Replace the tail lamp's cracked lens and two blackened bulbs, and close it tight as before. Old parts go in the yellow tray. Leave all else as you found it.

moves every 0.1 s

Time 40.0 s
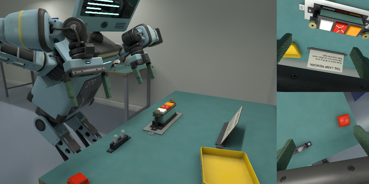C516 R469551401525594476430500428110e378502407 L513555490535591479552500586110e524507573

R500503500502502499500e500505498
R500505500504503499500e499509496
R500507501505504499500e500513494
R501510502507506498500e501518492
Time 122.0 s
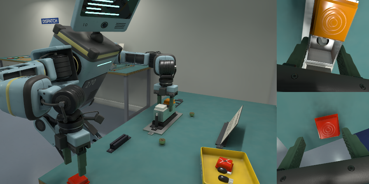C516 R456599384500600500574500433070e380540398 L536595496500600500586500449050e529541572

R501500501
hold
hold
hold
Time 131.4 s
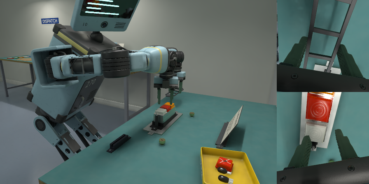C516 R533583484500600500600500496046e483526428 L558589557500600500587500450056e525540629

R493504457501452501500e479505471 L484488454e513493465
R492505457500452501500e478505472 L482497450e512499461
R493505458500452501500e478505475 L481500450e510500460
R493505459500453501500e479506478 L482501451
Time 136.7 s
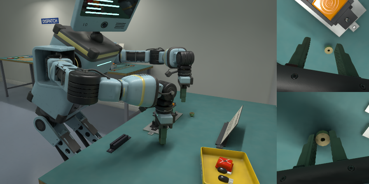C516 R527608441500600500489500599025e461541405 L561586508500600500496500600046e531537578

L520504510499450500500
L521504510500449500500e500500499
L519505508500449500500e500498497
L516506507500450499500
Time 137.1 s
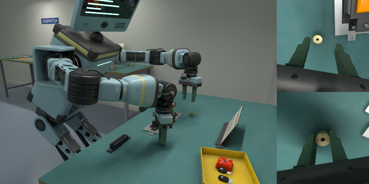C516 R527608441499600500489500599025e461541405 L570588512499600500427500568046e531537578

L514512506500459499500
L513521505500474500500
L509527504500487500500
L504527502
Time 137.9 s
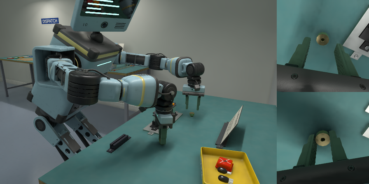C516 R527608441499600500489500599025e461541405 L576601515500600500405500530046e530545577

L500509500500496500500
L500517500500492500500
L500518500
L501514500500498500500
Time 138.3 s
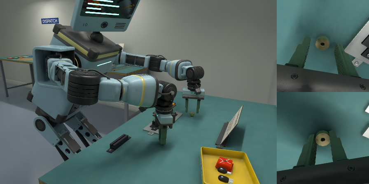C516 R527608441499600500489500599025e461541405 L576607515500600500403500523046e530548576

L500508500
L500502499
hold
hold
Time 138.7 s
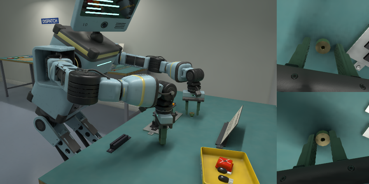C516 R527608441499600500489500599025e461541405 L576609515500600500403500523046e529549575

L500500500499500500475
hold
L500500500500500500500
hold
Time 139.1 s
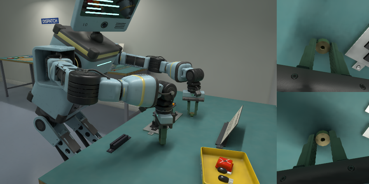C516 R527608441499600500489500599025e461541405 L576609515500600500403500523025e529549576

L500500500
hold
L500500500500500500494
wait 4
R500489500 L500488500
R500476500 L500473500e502484504
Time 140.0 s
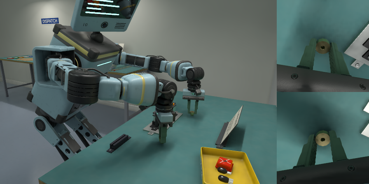C516 R527605441499600500489500599025e460540405 L576605514500600500403500523024e529548576

R500462501e498481498 L500457501e503475504
R499453502e498477499 L497449502e503473504
R499451511500497500500e502479502 L483451502500501500500
R498458522500493500500e507481506 L467463503501503500500
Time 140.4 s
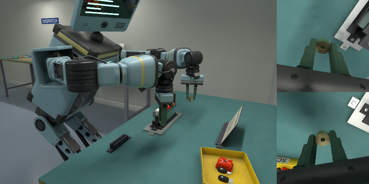C516 R526585444500600500486500599025e460531405 L571585515501600500403501524024e531537580

R497474538500487500500e513487510 L454480505501504500500
R496490550500483500500e521494516 L448494505500504501500
R495500553500482501500e524499519 L455502506500503501500
R496499551501483500500e522497519 L469500504500502501500
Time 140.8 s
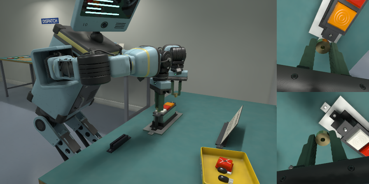C516 R524581466500600499462500592025e468528411 L551581517501600500404501529024e532537590

R496501540501487500500 L483501501
R497500526500491500500 L494501500500501501500
R499500513
hold
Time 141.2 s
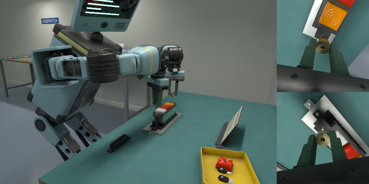C516 R523581476500600500452500587025e474527417 L548581517500600500405500530024e532537591

hold
hold
R501508499500492500500 L501508499500492500500
R502515499500485500500 L500515498500486500500
R501515500500487500500 L500515498500488500500
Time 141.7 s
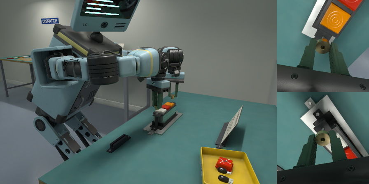C516 R523584475500600500442500581025e474529417 L549585517500600500402500520024e532539591

R500511500500492500500 L500511499500493500500
R500509500500496500500 L500509500500497500500
R500508500 L500508500
hold
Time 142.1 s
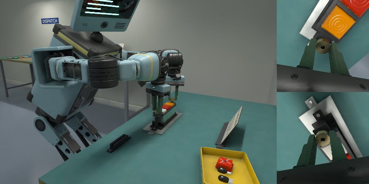C516 R523589475500600500436500577025e474532417 L548589517500600500401500513025e532542591

L500502499
hold
hold
R501500500500523500500e499497499 L500501499500523500500
R501500500500546499500 L500501499500546500500
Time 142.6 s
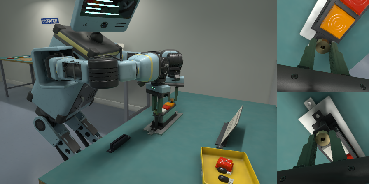C516 R523589475500600500447500585025e474531417 L548589517500600500404500527024e532542591

R501500500500553499500 L500501499500553500500e500496501
R501500500500553499500 L500501499500554500500
R501500500499553499500e499497499 L501501499500555500500
R501500500499554499500 L501501499500555500500
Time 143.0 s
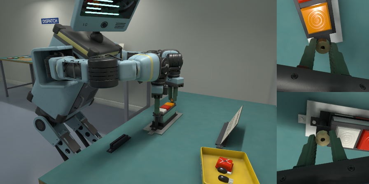C516 R523589475499600501526500597025e474531417 L548589517500600500453500588024e532541592

R501500500499554498500 L501501499500554500500e500497499
R501500500499554499500 L501501499500554500500
R501500500499554499500e501495502 L501501499501555500500
R501500500499554499500 L501501498501555500500
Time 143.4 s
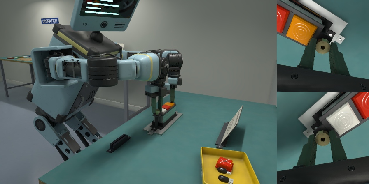C516 R523589475500600500588500547025e474530416 L548589517500600500532500595024e532540592

R501500500499554499500 L501501498500555500500
R501500500499554499500e502498502 L501501498500555499500
R501500500499553499500 L501501498500554499500e501497499
R501500500500553499500 L500501498500554499500
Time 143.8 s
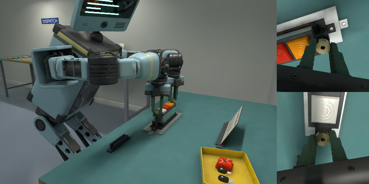C516 R523589475499600500594501467025e474529417 L548589517499600500591501541024e532539592

R501500500500554499500e500498500 L500501498500555499500
R501500500499554498500 L500501498500555499500e500497499
R501500500499554498500 L500501498500555499500
R501500500499554498500 L500501498500555499500
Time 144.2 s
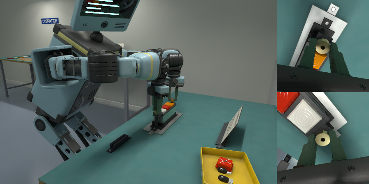C516 R523589475499600500540501408025e474528417 L549589517499600500592500461024e532538592

R501500500499554499500e500499500 L500501498500555499500
R501500500499554499500 L500501498500555499500
R501500500499554499500e500495501 L500501498500555500500e500497499
R501500500498554499500 L499501498500555500500
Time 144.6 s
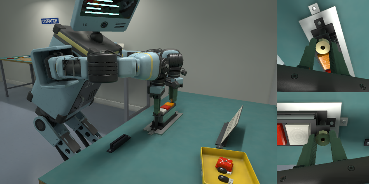C516 R523589475499600501470501405025e474527417 L549589517500600500543500410024e532538592

R501500500498554499500 L499501499500555500500
R501500500499553499500e501495501 L499501499500555500500e500499500
R501500500499554499500 L499501499500555500500
R501500500499554499500 L499501499500555500500
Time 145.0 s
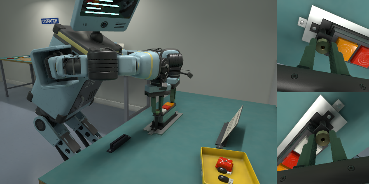C516 R523589475499600501406500467025e474526417 L549589517500600500454500411024e532538592

R501500500499554499500e500495501 L499501499501555500500e500498499
R501500500499550499500 L500501499501551500500
R501500500499531499500 L500501499500532500500
hold
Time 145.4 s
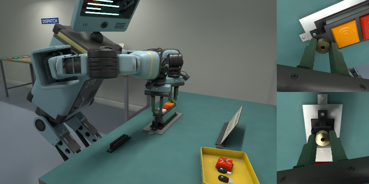C516 R523589475499600500406499533025e474525417 L549589517500600500408499460024e532538592

hold
hold
R501500500499500499514 L500502499500501499514
hold
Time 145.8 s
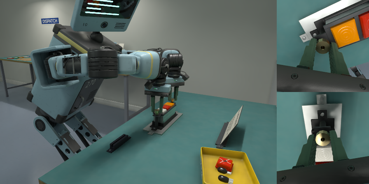C516 R523589475500600500406500535034e474525417 L549589517500600500408500461024e532538592

hold
R500501499500499500500 L500500500500500500500
R499500500500487500500 L500499501500488500500
R499500500500466501500 L500499501500466500500e500498500
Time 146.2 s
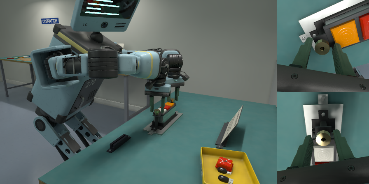C516 R523589475500600500404500527039e474525417 L549590516500600500411500455038e532538592

R500500500500451501500 L500500500500451500500
R500500500501446501500e500501499 L500500500500446500500
R500500499500446501500 L500500500500446500500e500500500
R500500500500447500500 L500499500499446500500
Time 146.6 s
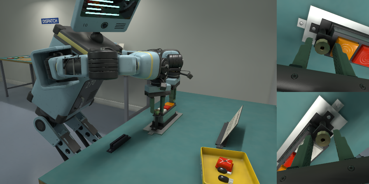C516 R523589475500600500412500452039e474525417 L548590517500600500468500405038e533538592

R500500501501447501500 L500499500499446500500
R500501500500446501500 L500502500500446500500e500500499
R500500500500446501500 L500500499500446500500
R500500500500446501500e500500500 L500499500500446500500
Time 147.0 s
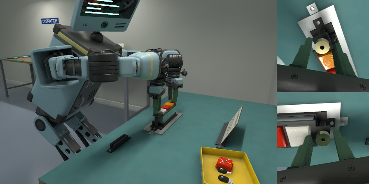C516 R523589475500600500475500403039e474528417 L548590516500600500548500412038e532538592

R500500500500446501500 L500500500500446500500
R500500500500446501500 L500500500500446500500
R500501500501446501500 L500501500500447500500e500501500
R500500499501446501500 L500500500499446500500
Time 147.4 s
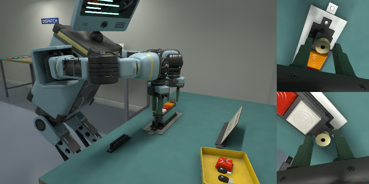C516 R523589475499600500555500416039e474529417 L549590516500600500597500475038e532539591

R500500500500446500500e500500500 L500500500499446500500
R500500500500446500500 L500500500500446500500
R500499500500447501500 L500500500500447500500e500500500
R500500500500447501500 L500500500500447500500
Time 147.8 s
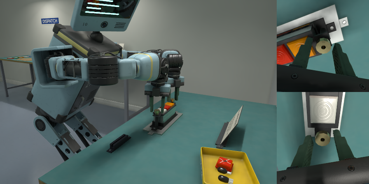C516 R523589475500600500598500483039e474530417 L548590516500600500584500554038e532540591

R500500500500446501500e500500500 L500500500500446500500
R500500500500446501500 L500500500499446500500
R500500500501446501500 L500500500499446500500e500500501
R500501500501446501500 L500500500500446500500
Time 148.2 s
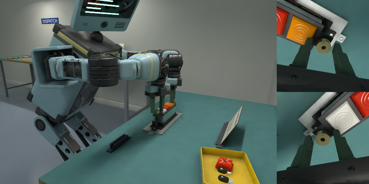C516 R523589475499600500579501561039e474530417 L548590516500600500517500599038e532540591

R500500500500446500500e500500500 L500499500500446500500
R500500500500446500500 L500500500499447500500
R500500500500446501500 L500500500499446500500e500501501
R500500500500447501500 L500501500500446500500
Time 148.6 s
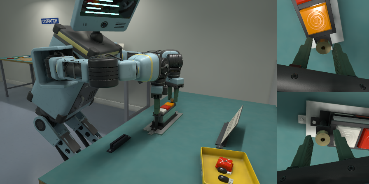C516 R523589475500600500509501600039e474531417 L548590516500600500439500579038e532541591

R500500500501447501500e500500500 L500500500500447500500
R500500500501446501500 L500500500499446500500
R500500500500459500500 L500500500500458500500e500500501
R500500500500480500500 L500500500500480500500
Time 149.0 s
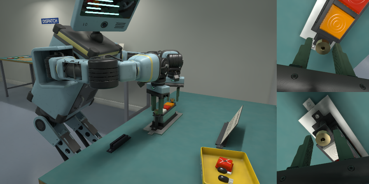C516 R523589475500600500440500580039e474532417 L549590516500600500401500517038e532542591

hold
hold
R500500500500500500482 L500500500500501500482
hold
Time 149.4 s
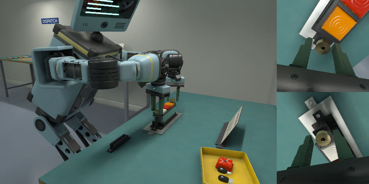C516 R523589475500600500436500577032e474532416 L549589516500600500401500513038e532542591

hold
hold
hold
R500500500500501500494 L500500500500500500494
R500500500500513500500 L500500500500512500500
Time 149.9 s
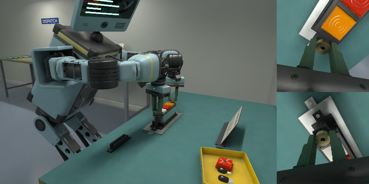C516 R523589475500600500436500577025e474532416 L548589516500600500401500513025e532542591

R500500500500534499500e499497499 L500500500500534500500
R500500500500549499500 L500501500500549500500
R500500500499553499500 L501501500501553500500e500495499
R500500500499553499500 L501501500501553500500
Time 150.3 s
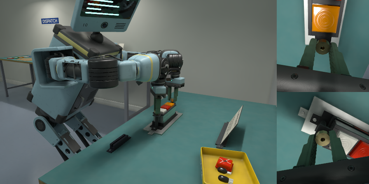C516 R523589475499600500495500600025e474531416 L548590516500600500429500570024e532541591

R500500500499554499500e500498500 L501501500500554500500
R500500500499554499500 L501501500500554500500
R500500500499553499500e500496501 L501501499501553500500e500496498
R500500500499554499500 L501501499501554499500
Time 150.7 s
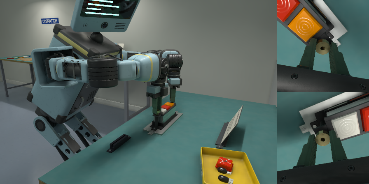C516 R523589475500600501570500572025e474531416 L548590517500600500503500600024e532540592

R500500500499554499500 L501501499500554499500
R500500500499553500500e501495502 L501501499500554500500
R501500500499554500500 L501501498501554500500
R501500500499554499500 L501501498500554499500
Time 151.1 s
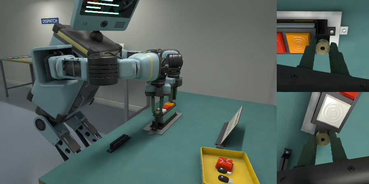C516 R523589475500600500600500497025e474529417 L548590517499600500575500566024e532539592

R501500500499554499500e501497501 L501501498500554499500
R501500500500554499500 L501501498500554499500e501497499
R501500500499554499500 L500501497500554500500
R501500500499554499500 L500501497500554499500
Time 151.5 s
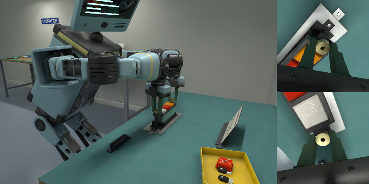C516 R523589475499600500566501425025e474529417 L549590517499600500599501490024e532539592

R501500500499554498500e500495501 L500501497500554499500
R501500500499554498500 L500501497500554500500
R501500500499554498500 L499501498500554500500
R501500500499554499500e500497500 L499501498500554500500
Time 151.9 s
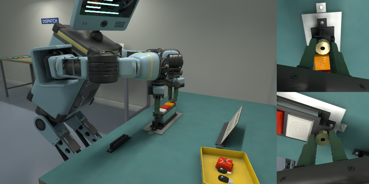C516 R523589475499600501490501401025e474528417 L549590517500600500560500420024e532539592

R501500500499554499500 L499501498500554500500e501497499
R501500500498554499500 L499501498500554500500
R501500500498554499500 L499501498500555500500
R501500500499554499500e500494501 L499501499500555500500
